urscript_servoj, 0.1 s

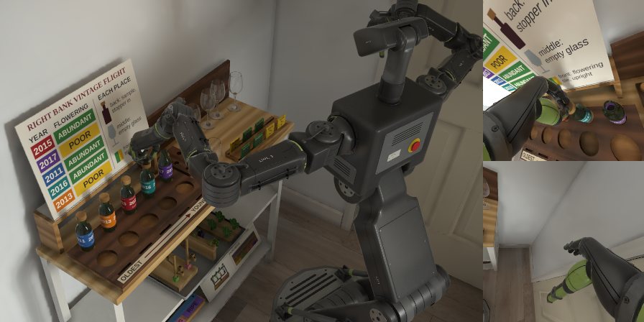R joints 102 78 -61 129 -96 105 -119, 362 -333 331, 0 0 -100, 96 -27 0, 96, tips 15 -12 123, 21 106 124, 4 106 125, -13 107 122, -28 104 102. L joints 98 91 -96 106 55 -74 66, 428 548 171, 3 3 -100, -69 -72 -4, 3, tips 15 -41 122, 23 -58 124, 6 -59 124, -10 -40 66, -22 -39 59. Torso joints 431. Base. Camera -748 1101 1256, 60 -47 -65, -59 -81 4
servoj([1.7812, 1.3665, -1.0580, 2.2575, -1.6792, 1.8248, -2.0727]) # right
rq_move(0) # right
set_thumb([0.015, -0.012, 0.123]) # right
set_index([0.021, 0.106, 0.124]) # right
set_middle([0.004, 0.106, 0.125]) # right
set_ring([-0.013, 0.107, 0.122]) # right
set_little([-0.028, 0.104, 0.102]) # right
servoj([1.7081, 1.5943, -1.6708, 1.8561, 0.9628, -1.2887, 1.1537]) # left
rq_move(248) # left
set_thumb([0.015, -0.041, 0.122]) # left
set_index([0.023, -0.058, 0.124]) # left
set_middle([0.006, -0.059, 0.124]) # left
set_ring([-0.010, -0.040, 0.066]) # left
set_little([-0.022, -0.039, 0.059]) # left
set_torso([0.431])
set_base([0.000, 0.000, 0.0000])

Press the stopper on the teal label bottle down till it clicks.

servoj([1.7824, 1.3593, -1.0584, 2.2541, -1.6806, 1.8291, -2.0706]) # right
servoj([1.6895, 1.5902, -1.6934, 1.8509, 0.9608, -1.2703, 1.1647]) # left
rq_move(190) # left
set_thumb([0.014, -0.023, 0.126]) # left
set_index([0.025, -0.064, 0.126]) # left
set_middle([0.006, -0.062, 0.126]) # left
set_ring([-0.010, -0.040, 0.065]) # left
set_little([-0.021, -0.039, 0.059]) # left
